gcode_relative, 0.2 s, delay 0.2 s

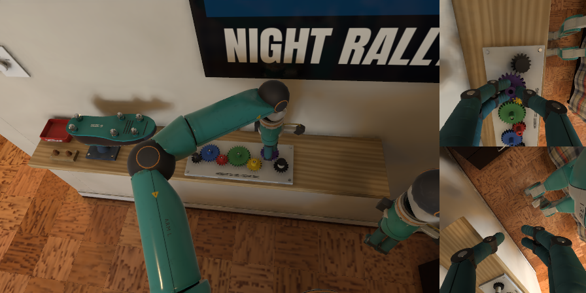R 313 -138 975, 1 4 -100, -83 55 2, 27, tips 0 -22 145, 12 22 147, -12 22 147. L 552 95 930, -1 0 -100, -98 18 1, 6, tips 0 12 144, 12 -12 145, -12 -12 145. Camera 124 134 1663, 51 13 -85, 6 -99 -11

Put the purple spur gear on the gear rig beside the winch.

T1 G91 G1 X0.0 Y0.0 Z0.0 A0.0 B0.0 C0.0 S27.3
T2 G91 G1 X0.0 Y0.2 Z-0.4 A0.1 B0.1 C-0.2 S0.1
